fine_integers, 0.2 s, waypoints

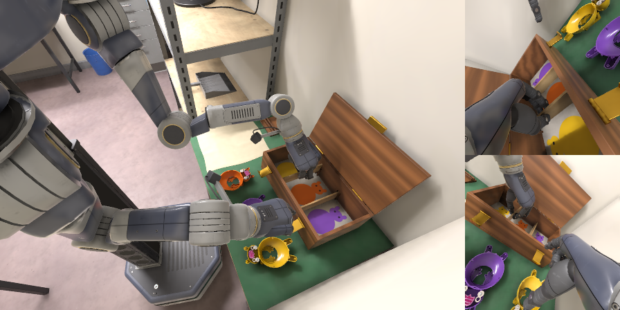R 420 -192 131, 17 4 -99, 96 21 17, 72, tips 15 -12 123, 16 105 124, 6 44 74, -10 40 66, -21 39 60. L 570 -29 68, 28 4 -96, -24 97 -3, 0, tips 15 -39 124, 24 -53 125, 7 -54 125, -10 -43 56, -22 -42 51. Base. Camera 305 -369 656, 7 61 -79, 99 -15 -3
41990,-19215,13094,19039,23548,2032,7194,1510,-1228,12299,1552,10549,12380,591,4383,7438,-994,4010,6636,-2108,3913,5998,57042,-2853,6828,-3518,28367,17,0,1478,-3863,12356,2423,-5309,12530,711,-5387,12534,-989,-4311,5571,-2179,-4151,5104,0,0,0

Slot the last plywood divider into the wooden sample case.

42013,-19208,13113,19019,23524,2127,7092,1492,-1200,12307,1571,10563,12422,591,4382,7428,-997,4038,6629,-2143,3926,6018,56980,-2825,4454,-3535,28388,24,58,1778,-5463,11756,2201,-4503,12179,511,-4487,12034,-1000,-4339,5548,-2140,-4152,5106,48,-2,-7
